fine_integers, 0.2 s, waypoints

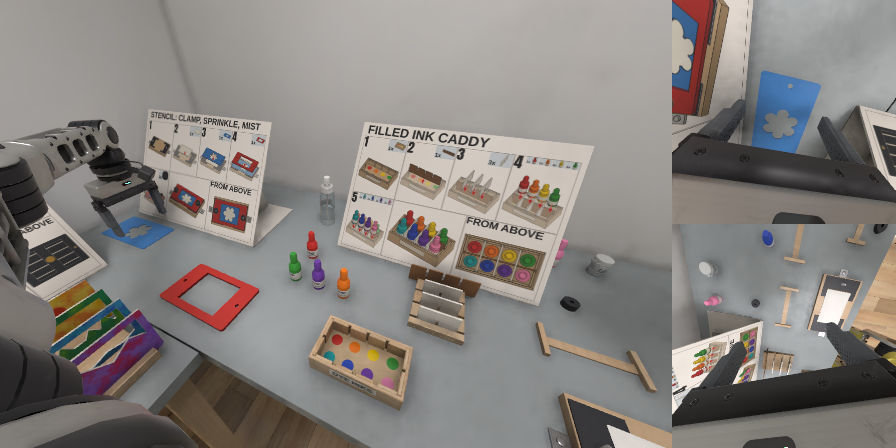R 493 -240 266, 0 0 -100, -89 -46 0, 110. L 326 724 48, 0 0 -100, -99 -11 0, 100. Base. Head 29 35. Camera 117 42 397, 72 39 -58, 48 -88 0
49348,-23977,26564,-26854,16293,-15,11000,32563,72414,4775,23387,-20916,-1,9961,0,0,0,5003,6178

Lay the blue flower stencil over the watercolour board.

49351,-23967,26567,-26856,16292,-16,11000,32476,72366,4275,23382,-20919,-7,9961,0,-3,0,4995,6181
